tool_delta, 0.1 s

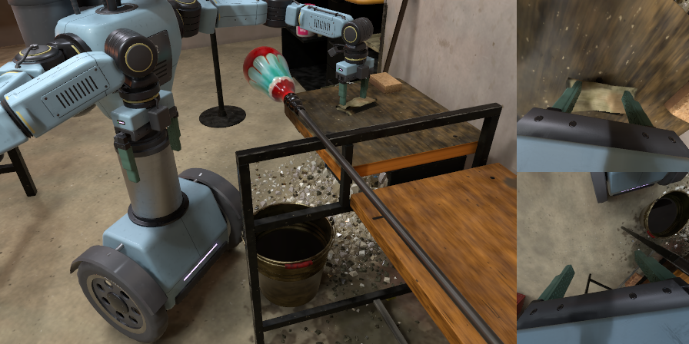R -223 431 696, 0 100 0, 50 0 87, 110. L 267 589 1263, 1 100 0, 86 0 52, 73. Camera 1230, -3 56 83, 100 6 0

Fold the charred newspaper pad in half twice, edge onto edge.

R500500500 L500500510
